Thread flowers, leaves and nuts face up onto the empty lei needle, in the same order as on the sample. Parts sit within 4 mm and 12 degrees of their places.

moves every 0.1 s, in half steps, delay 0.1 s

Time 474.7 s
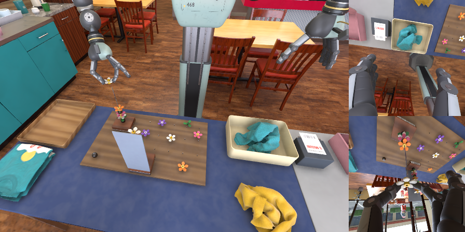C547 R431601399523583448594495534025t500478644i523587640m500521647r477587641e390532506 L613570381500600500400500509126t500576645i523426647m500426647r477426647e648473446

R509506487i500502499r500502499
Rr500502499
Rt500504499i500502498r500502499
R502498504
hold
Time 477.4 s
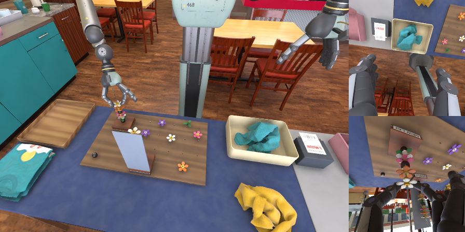C547 R433635397518583447597495525026t500478645i523590638m500521647r477590639e390535494 L613571381500600500400500509126t500576645i523426647m500426647r477426647e648473446

hold
Ri500498502
hold
Rt500503499m500495498r500499500
Rt500501500i500500499m500498500r500499500
Rt500499500i500501499m500501500r500501500
Ri500501499r500501500
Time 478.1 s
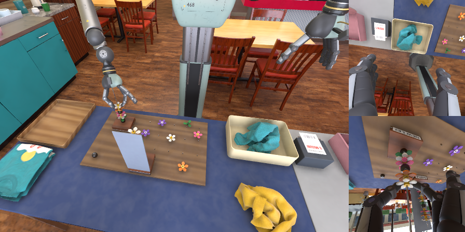C547 R433637397518583447597495525026t500477645i523587641m500521647r477587640e390535493 L613571381500600500400500509126t500576645i523426647m500426647r477426647e648473446

R501500502t500499500m500501500
Rt500499500m500501500
R500496504t500497500m500503500
R500484509t500492499i500505497m500507499r500505497
R499474516t500488499i500509494m500511499r500509493
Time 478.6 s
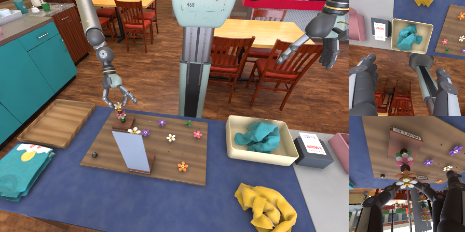C547 R433637397518583447597495525030t500475645i523588640m500523647r477588640e390535493 L613571381500600500400500509126t500576645i523426647m500426647r477426647e648473446

R497470537t500485499i500511492m500513499r500511492
R505472555t500490500i500509493m500509500r500509493
R541478547500502500500t500495500i500506495r500507495
R580484530500504500500t500499500i500504497m500501500
R600498512r500502498
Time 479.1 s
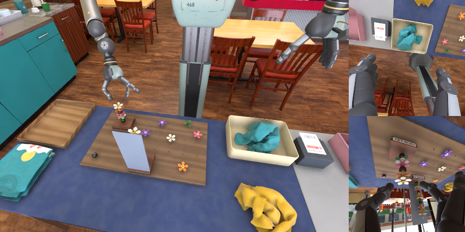C547 R435630407517583447597495524057t500461645i523600631m500536647r477600631e390533504 L613570381500600499400500509126t500576645i523426647m500426647r477426647e648473446

R606512500500498500500r500501499
R604524496500496500500i500501499
R601532495498496501500e513532395
R597536495498494501500e521534392
R599538494498492501500e530542392
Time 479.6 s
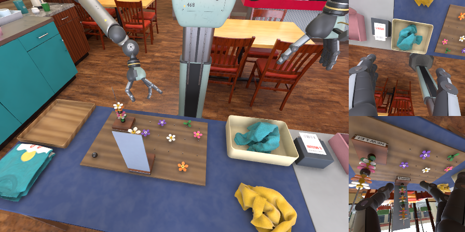C547 R463635407517583447597496525057t500462645i523602629m500536647r477602629e391539483 L613571381500600500400500509126t500576645i523426647m500426647r477426647e648473446

R595542496500492500500e536546400
R595544496500490500500e545550407
R593546497498488501500e551552415
R594548499497488499500e559556422
R590548500499488498500e560552433
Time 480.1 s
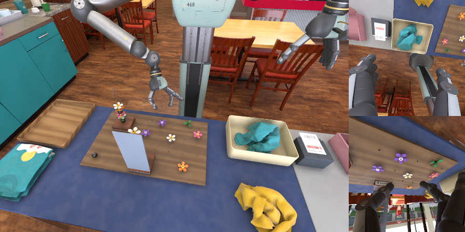C547 R490647406521583448594497533057t500462645i523603629m500536647r477602629e403552456 L613571381500600499400500509126t500576645i523426647m500426647r477426647e648473446

R589548501500486500500
R589548501498486501500
R581544500498488501500
R564534501498490501500
R542522501
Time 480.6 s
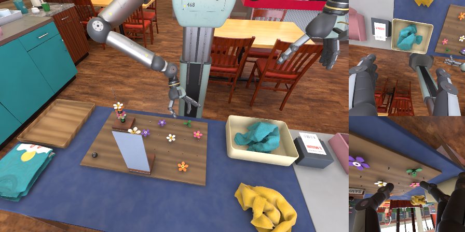C547 R514660405527582450589498545057t500462645i523603629m500536647r477602629e421567441 L614571381500600500400500509126t500576645i523426647m500426647r477426647e648473446

R521512502499498498500
hold
R497498503500498500500
hold
hold
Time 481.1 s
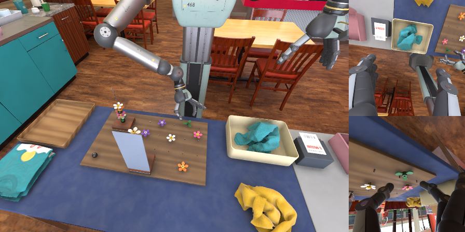C547 R520664405529582450588498547057t500462645i523603629m500536647r477602629e426571438 L614571381499600500400500509126t500576645i523426647m500426647r477426647e648473446

hold
hold
hold
R497500503
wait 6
R499512498e508502494
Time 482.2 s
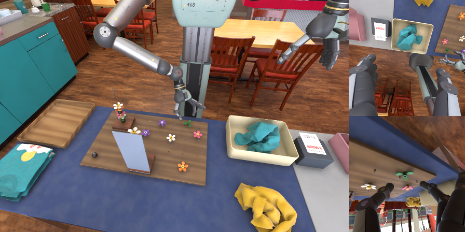C547 R520664405529582450588498547057t500462645i523603629m500536647r477602629e425571438 L614571381499600500400500509126t500576645i523426647m500426647r477426647e648473446

R498526495e512506492
R498528496
R497526499
R500520500
R498516501
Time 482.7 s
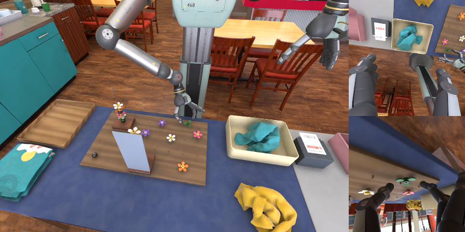C547 R520670404529582450588498547057t500462645i523603629m500536647r477602629e428572438 L614571381499600500400500509126t500576645i523426647m500426647r477426647e648473446

R499508503
R499504503
hold
hold
hold
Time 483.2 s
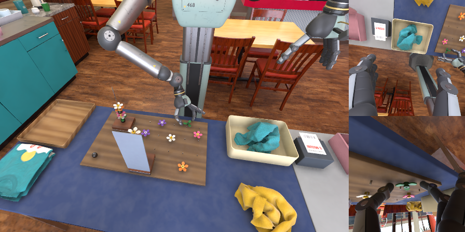C547 R520672404529582450588498547057t500462645i523603629m500536647r477602629e429574438 L614571381499600500400500509126t500576645i523426647m500426647r477426647e648473446

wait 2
Rt500503500m500497500
R498498501t500505500m500495500
hold
Rt500505500m500495500
Rt500505500m500495500
Rt500505500m500495500
Rt500501500m500499500
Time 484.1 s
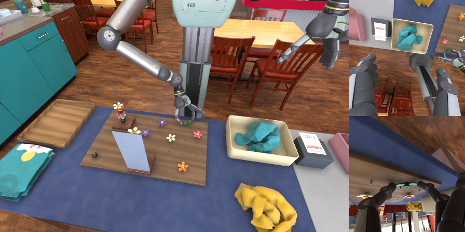C547 R520672404529582450588498547046t500467645i523603629m500531647r477602629e429574438 L614571381499600500400500509126t500576645i523426647m500426647r477426647e648473446

Rt500503500i500497502m500494499r500498502
Rt500503499i500494505m500493498r500494505
Rt500505499i500494505m500492498
Ri500494505r500494505
Ri500494505r500494505
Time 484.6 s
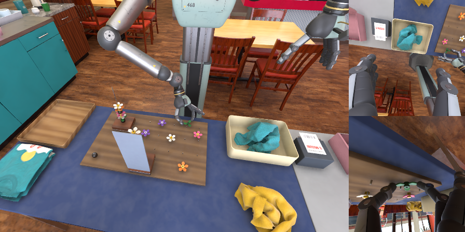C547 R520672404529582450588498547044t500468645i523598633m500529646r477597633e429574438 L614571381499600500400500509126t500576645i523426647m500426647r477426647e648473446

Ri500493505r500494505
R499488503r500497502
R496472502
R483456501i500497502r500501499
R465446501500502500500e460460509
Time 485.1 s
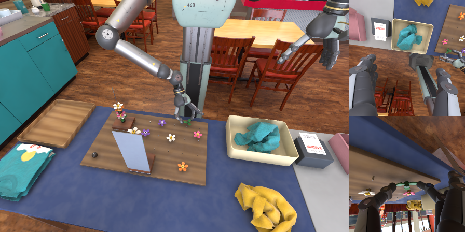C547 R519668404529582450588498547044t500468645i523590639m500529646r477590639e427573438 L614571381499600500400499509126t500576645i523426647m500426647r477426647e648473446

R446440503i500497502e447450520
R431434503500502500500e435442532
R425434504500504500500e433442542
R423432504e433438550
R423430504500502500500e439438559
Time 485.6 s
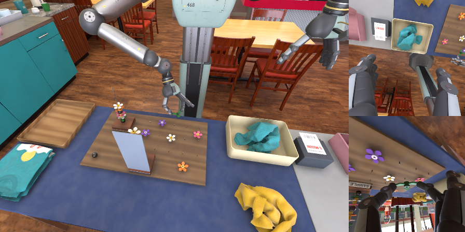C547 R502651404527582450589498545044t500468645i523587641m500529646r477590640e412559445 L614571381499600500400499509126t500576645i523426647m500426647r477426647e648473446

R423432504500502500500e442438566
R423436504500504500500e447442572
R421436505e453444581
R420436508500502500500
R419438511500502500500
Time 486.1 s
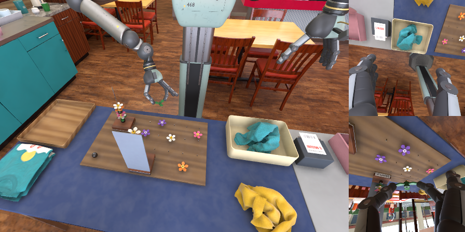C547 R481633405526582449590498543044t500468645i523587641m500529646r477590640e396542465 L613571381499600500400499509126t500576645i523426647m500426647r477426647e648473446

R417440511500502500500
R417442511498504501500
R419442511
R416442510501502502500
R418442509
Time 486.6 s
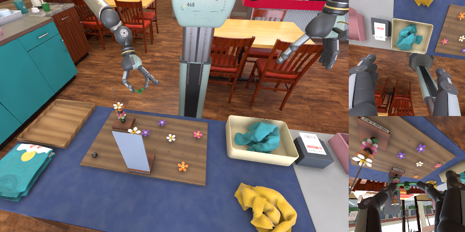C547 R458616408525582448591498541044t500468645i523587641m500529646r477590640e390533495 L613571381500600500400500509126t500576645i523426647m500426647r477426647e648473446

R415444506500504500500
R412450501e512506560
R416458494500504500500
R432468487
R458484480501504502500
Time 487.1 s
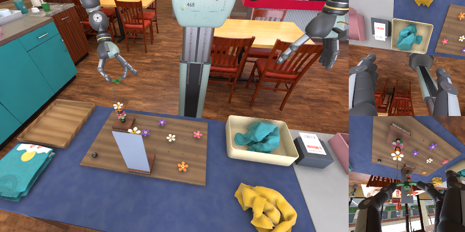C547 R434603407524582447592498538044t500468645i523587641m500529646r477590640e392533515 L613570381500600499400500509126t500576645i523426647m500426647r477426647e648473446

R482494475
R500502476
R508504483
hold
R503498501
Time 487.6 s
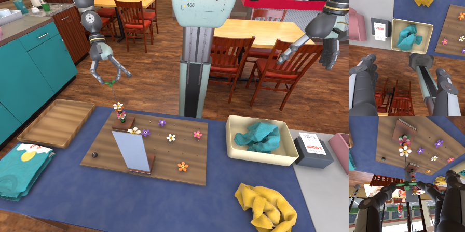C547 R431603401523582448593498537044t500468645i523587641m500529646r477590640e391532510 L613571381500600500400500509126t500576645i523426647m500426647r477426647e648473446

hold
hold
hold
hold
R503498501
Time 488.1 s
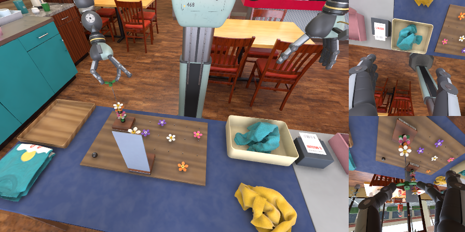C547 R431603401523582447593498537044t500468645i523587641m500529646r477590640e391532510 L613571381500600500400500509126t500576645i523426647m500426647r477426647e648473446

hold
hold
hold
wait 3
R503506503
R503514503
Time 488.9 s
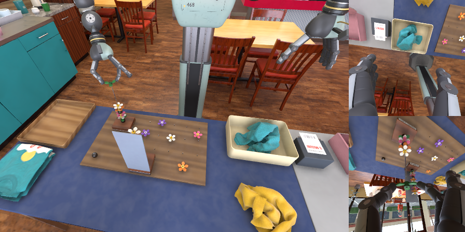C547 R431603401523582447593498537044t500468645i523587641m500529646r477590640e391532510 L613571381500600500400500509126t500576645i523426647m500426647r477426647e648473446

R503516501
R501512502
R501512502
R501518502
R502536504
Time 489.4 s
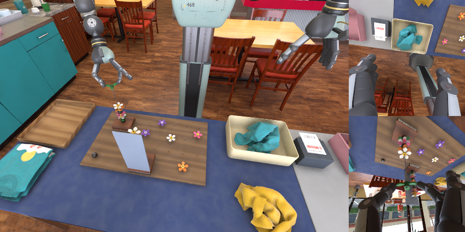C547 R432607401523582447593498537044t500468645i523587641m500529646r477590640e391532509 L613571381500600500400500509126t500576645i523426647m500426647r477426647e648473446

R500556504
R501570502
R501576502
R502570504
R502556504
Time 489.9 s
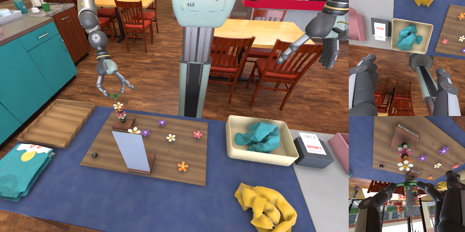C547 R432623401523582448593498537044t500468645i523587641m500529646r477590640e390533504 L613571381500600499400500509126t500576645i523426647m500426647r477426647e648473446

R502536504
R500522504
R501510502
hold
hold
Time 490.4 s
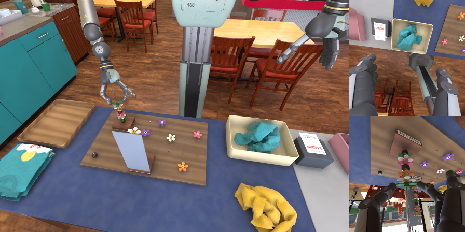C547 R432633401523582447593498537044t500468645i523587641m500529646r477590640e390534500 L613571381500600500400500509126t500576645i523426647m500426647r477426647e648473446

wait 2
Rt500504499m500495499r500503498
R501500502t500501500m500498500r500501499
Rt500499500m500501500r500501500
hold
Rt500499500m500501500r500499501
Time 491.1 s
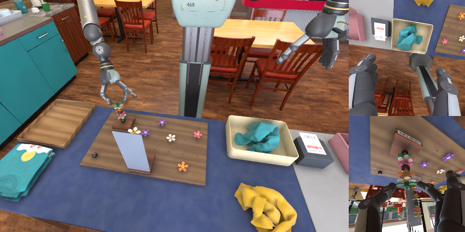C547 R432633401523582447593498537046t500467645i523587641m500530647r477591639e390534500 L613571381500600500400500509126t500576645i523426647m500426647r477426647e648473446

R502496504t500498500m500501500r500499501
R500484509t500496500m500503500
R493474514t500495500i500505497m500505500r500504497
R478472528t500496500i500510493r500506495
R459478536t500498500i500511492r500505496
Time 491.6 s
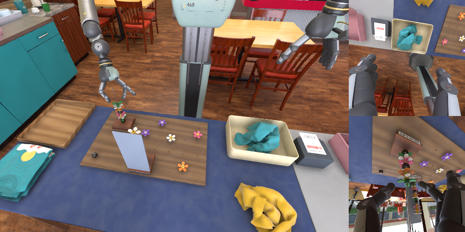C547 R430630403523582447593498537053t500463645i523589639m500534647r477590639e390533503 L613571381500600500400500509126t500576645i523426647m500426647r477426647e648473446

R432490520502502499500i500509493m500502500r500510492e507500534
R409502493504504500500i500507494e501506502
R403510470505504502500r500508494
R409518454505504502500i500503497r500505496
R422524441505504502500r500504497
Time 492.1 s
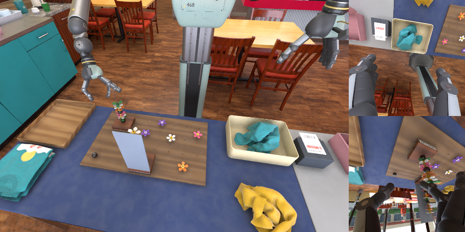C547 R408630402521583449594497535056t500462645i523601630m500536646r477597634e391533508 L613570381500600499400500509126t500576645i523426647m500426647r477426647e648473446

R436528428505504502500r500504496
R464538422505504502500r500504497
R489550417505504502500r500504496e512514382
R513556417503504501500
R525556416501504502500r500502498
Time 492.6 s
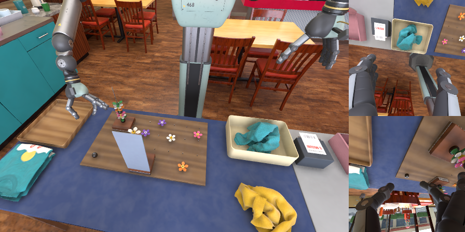C547 R397641381519586453595496531056t500462645i523602629m500536646r477601630e391536482 L613570381500600499400500509126t500576645i523426647m500426647r477426647e648473446

R532560421
R533556423501502502500
R532556426
R531554429501502502500
R524542443
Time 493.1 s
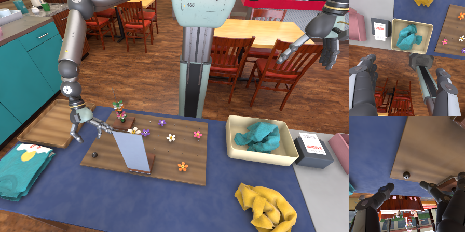C547 R405658358518587454595496530056t500462645i523602629m500536646r477603629e402547455 L613571381500600499400500509126t500576645i523426647m500426647r477426647e648473446

R516526464501502502500
R508514483
R503502497
hold
hold
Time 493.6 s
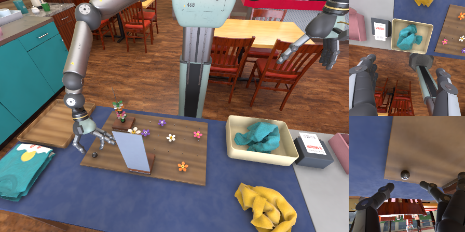C547 R408663351517587454596497529056t500462645i523602629m500536646r477603629e410554445 L613571381500600500400500509126t500576645i523426647m500426647r477426647e648473446

hold
hold
hold
hold
hold
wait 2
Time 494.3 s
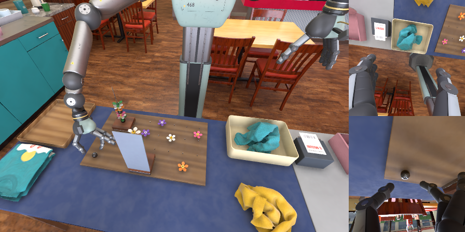C547 R408663351517587454596497529056t500462645i523602629m500536646r477603629e410554445 L613571381500600500400500509126t500576645i523426647m500426647r477426647e648473446

R500496504
hold
hold
hold
R502510499t500503500m500497500
R500522496t500507500m500493500
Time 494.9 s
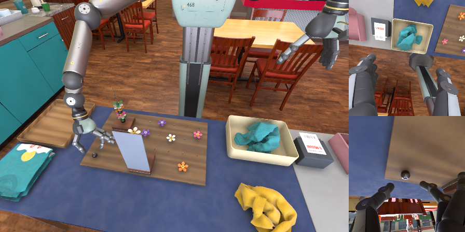C547 R408663351517587454596497529056t500462645i523602629m500536646r477603629e410553445 L613571381500600500400500509126t500576645i523426647m500426647r477426647e648473446

R500526496t500505500m500490500
R501522497t500505500m500495500
R503520501t500505500m500495500
R501514502t500505500
R501508502t500502499i500500501m500496499r500499501
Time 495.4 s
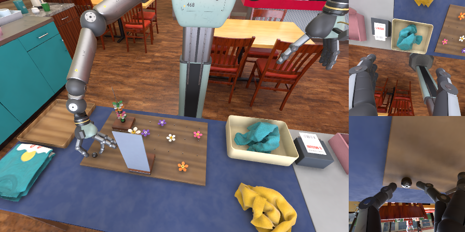C547 R408670350517587454596497529041t500469645i523602629m500528647r477603629e415559442 L613571381500600500400500509126t500576645i523426647m500426647r477426647e648473446

R501500502t500504499i500497503m500493498r500494505
Rt500501500i500501500m500499500r500500501
Rt500503500i500499501m500496500r500499501
Rt500500501i500501499m500501501r500503498
Rt500503501m500497501
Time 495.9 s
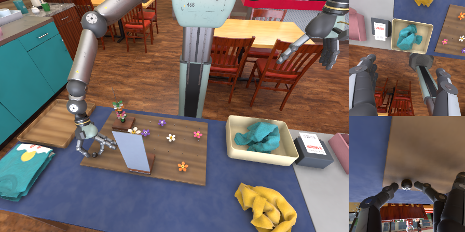C547 R408671350517587454596497529033t500473644i523601630m500523646r477601630e416560442 L613571381500600500400500509126t500576645i523426647m500426647r477426647e648473446

Rt500504501m500496501
Rt500505500
Rt500506500m500495500
Rt500506500m500494500
R501498502t500506500m500494500
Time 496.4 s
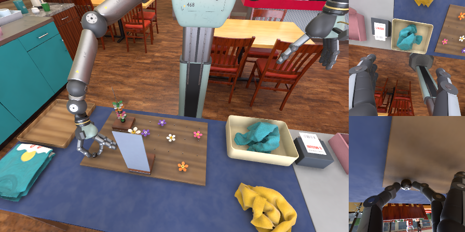C547 R408671350517587454596497529024t500477645i523600631m500519647r477601630e416560442 L613571381500600500400500509126t500576645i523426647m500426647r477426647e648473446

Rt500502499m500496498
R501498502t500504498i500499500m500492496r500498501
Ri500497502r500496503
Rt500506498i500496503m500491497r500495504
Ri500498501m500492498r500497502
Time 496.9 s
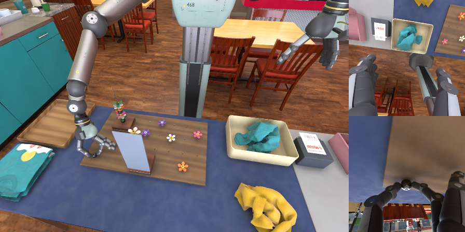C547 R407671349517587454596497529021t500478645i523595635m500517646r477596635e416560441 L613571381500600500400500509126t500576645i523426647m500426647r477426647e648473446

hold
Ri500502499r500501499
hold
R501494502
R502478504
